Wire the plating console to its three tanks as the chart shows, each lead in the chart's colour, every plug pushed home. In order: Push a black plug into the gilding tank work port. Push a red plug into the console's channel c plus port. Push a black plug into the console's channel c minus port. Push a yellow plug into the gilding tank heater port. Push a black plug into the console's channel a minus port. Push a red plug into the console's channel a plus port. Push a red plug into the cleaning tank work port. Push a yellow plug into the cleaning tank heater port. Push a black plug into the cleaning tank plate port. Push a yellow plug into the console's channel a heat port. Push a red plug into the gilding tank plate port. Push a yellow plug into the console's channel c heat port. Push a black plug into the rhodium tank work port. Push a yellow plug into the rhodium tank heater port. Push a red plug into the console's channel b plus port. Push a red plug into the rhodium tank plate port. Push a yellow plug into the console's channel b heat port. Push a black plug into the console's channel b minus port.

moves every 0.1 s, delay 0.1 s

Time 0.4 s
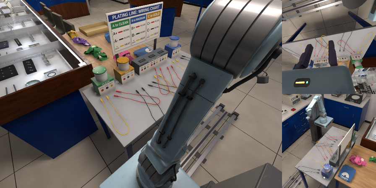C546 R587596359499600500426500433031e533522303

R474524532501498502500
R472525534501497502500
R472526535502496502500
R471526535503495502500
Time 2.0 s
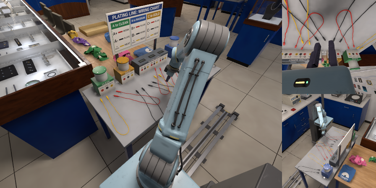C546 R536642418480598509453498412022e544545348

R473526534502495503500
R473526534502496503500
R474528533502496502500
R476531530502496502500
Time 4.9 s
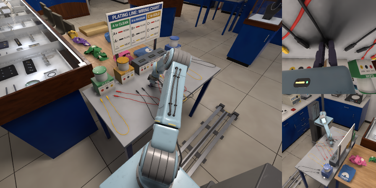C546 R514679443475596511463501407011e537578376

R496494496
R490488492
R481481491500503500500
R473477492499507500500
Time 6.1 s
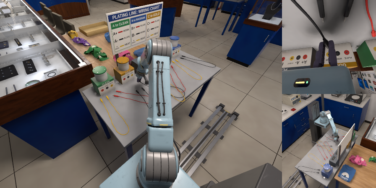C546 R489666444480596519429499430011e513566373

R472504510
R479505509
R487503508
R492501507
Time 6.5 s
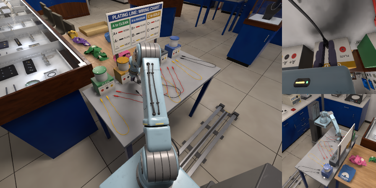C546 R476667448481596520426499432011e503571375

hold
hold
R500500500500501500500
hold
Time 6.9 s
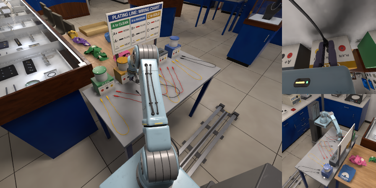C546 R475667450481596520426499433011e502572375

hold
hold
R499501502
R498502504
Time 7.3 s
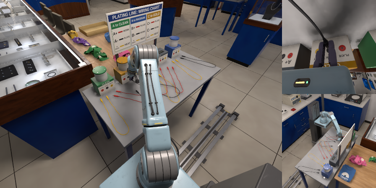C546 R475667450481596520426499433011e502572375

R497502504
R496501504
R496500504
R497500504
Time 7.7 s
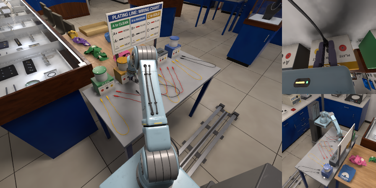C546 R474668451481596520426499433011e501574376

R497500504
R496500505
R495500505
R495500506
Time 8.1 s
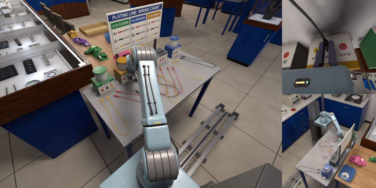C546 R472668453481596519426499433011e500576377

R495500506
R494500507
hold
hold
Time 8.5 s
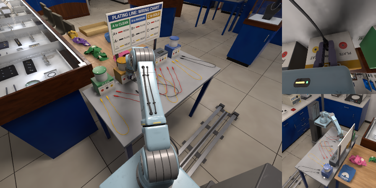C546 R471668455481596519426499433011e499577378

hold
R498500502
R499500500501499500510
R500500500501499500508
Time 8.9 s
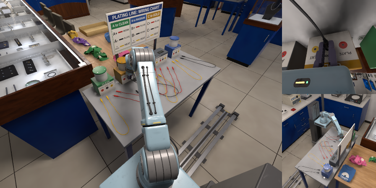C546 R471668455481596519426499433011e499577378

R500500500500500500500
hold
R501499499
R503494496
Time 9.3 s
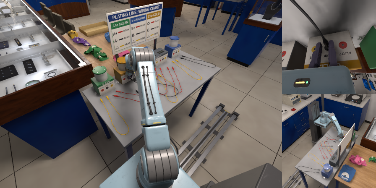C546 R471668454481596519426499433019e499577377

R505488491499501500500
R507484485499504500500
R509485482500509500503
R507488484500513500500
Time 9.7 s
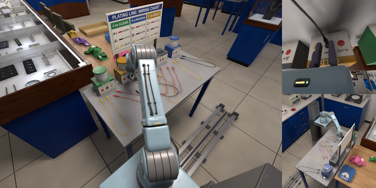C546 R474663449482596520423499436019e500568373

R504493488500515499500
R503496490500516499500
R504496490500517500500
R504496490500517500500
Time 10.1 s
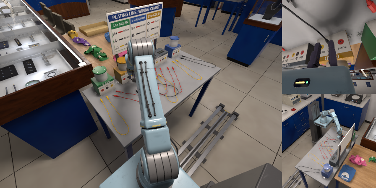C546 R476660445487597523412500453022e497563369

R503497489500517500500
R503497488500517499500
R504497487500515499500
R504497487500510500500
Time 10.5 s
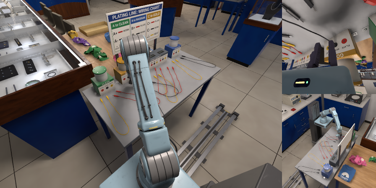C546 R478658439495596526402500481022e489558363

R504497489
R502499493500501500500
hold
R500500500
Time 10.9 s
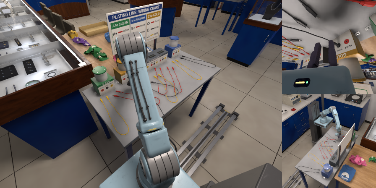C546 R479657435497596526401500488022e489555360

hold
hold
B500495500
B500487500
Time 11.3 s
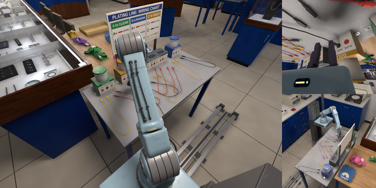C546 R479657435497596526401500488022e489555361

B500478500
B500469500
B500461500
B500454500
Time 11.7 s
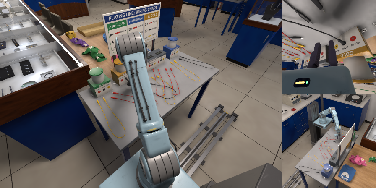C546 R479657435497596526401500488022e491555362

B500448500
B500442500
B500439500
B500436500
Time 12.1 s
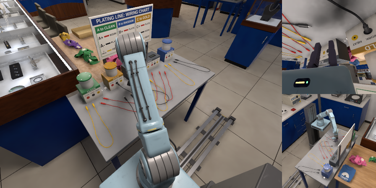C546 R479657435497596526401500488022e491555363

B500434500
B500434500
B500435500
B500437500
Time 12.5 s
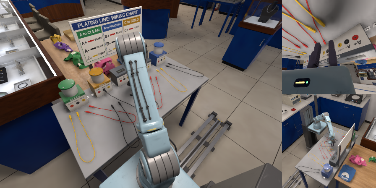C546 R479657435497596526401500488022e492555363

B500442500
B500446500
B500451500
B500458500
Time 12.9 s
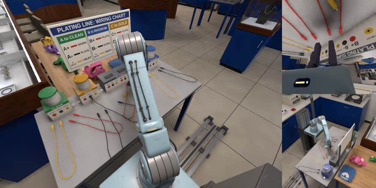C546 R479657435497596526401500488022e491555362

B500466500
B500474500
B500483500
B500492500
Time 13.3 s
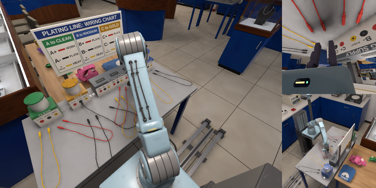C546 R479657435496596526401500488022e489555361

hold
hold
hold
hold
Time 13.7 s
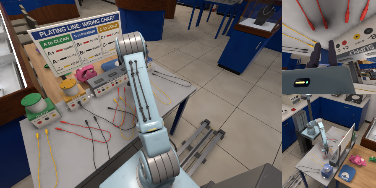C546 R479657435497596526401500488022e489555361

R500507500
R500515499
R500522499
R500525499
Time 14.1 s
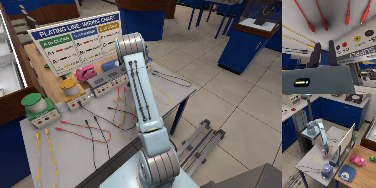C546 R479660435497596526401500488022e489557362

R500520500500501501500
R501513500
R501505500
hold
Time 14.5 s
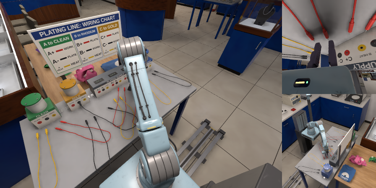C546 R479669435496596526401499489022e489562366

hold
R500506500500499500500
R499512502500498499500
R499515503500497499500
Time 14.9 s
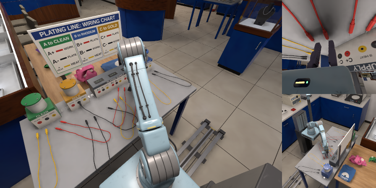C546 R479671435496597526401499488022e488564367

R500514503
R501512502
R500510502
R499508501
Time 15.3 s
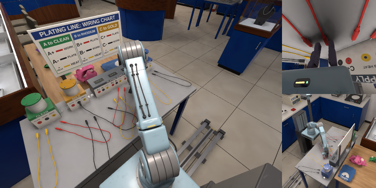C546 R479677436496596526401500485022e488568369

R500506501
hold
hold
R500500500500499500478
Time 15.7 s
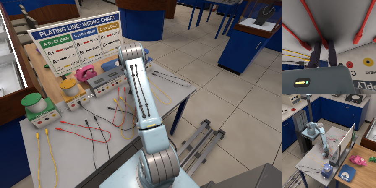C546 R479679436496597526401500485022e488569370

hold
R500500500
hold
hold
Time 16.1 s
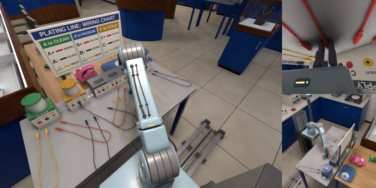C546 R479679436496597526401500485011e489569370

hold
hold
hold
R498491501
R496483502500499500500
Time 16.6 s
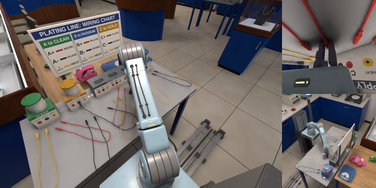C546 R479678436496597526401500485011e488568370

R495484503500493500500
R496490504500487500500
R497493504500484501500
R498494503500483501500
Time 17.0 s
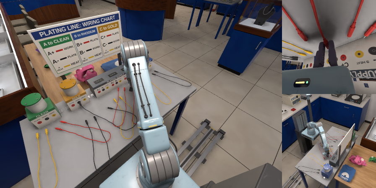C546 R477672438491596525405500468011e493565369

R498495503500482500500
R497496504500482500500
R496496505500482501500
R495495506500483501500
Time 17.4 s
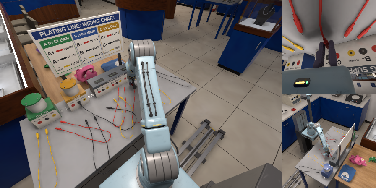C546 R475670440484596521418499443011e501566371

R491494508500488500500
R488495511500494500500
R488498510
R493499508
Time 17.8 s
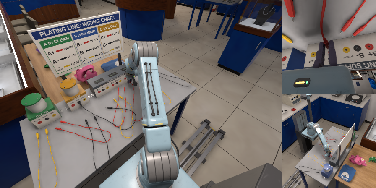C546 R471668444481596519425499434011e501569373

R497499504
hold
R500501500
hold
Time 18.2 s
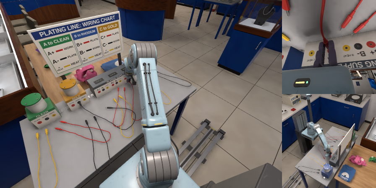C546 R470668445481596520425499434011e500570374

R500500500
hold
R499500501
R497500502
R496500503
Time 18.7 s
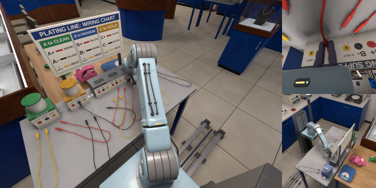C546 R469668445481596519425499434011e500570374

R496499503
R497499503
R497500503
R497500504
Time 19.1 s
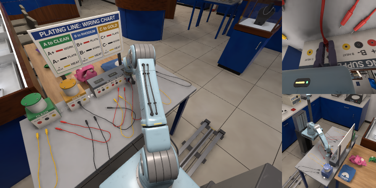C546 R468668446481596519425499434011e499571374

R496500504
R496499505
R496499505
R496499505
